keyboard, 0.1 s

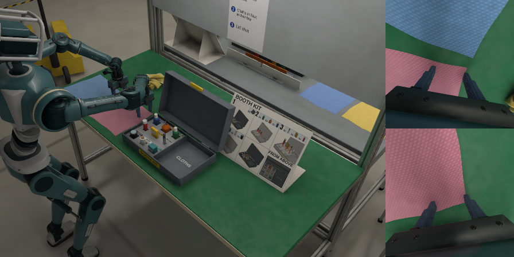R -251 1270 1618, -1 100 1, 74 1 68, 66. L -407 1269 1771, -1 100 0, 67 0 74, 66. Base. Camera 2094, 1 65 76, 100 -1 0

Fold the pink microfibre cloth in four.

R> d1 f2 L> f2 s1
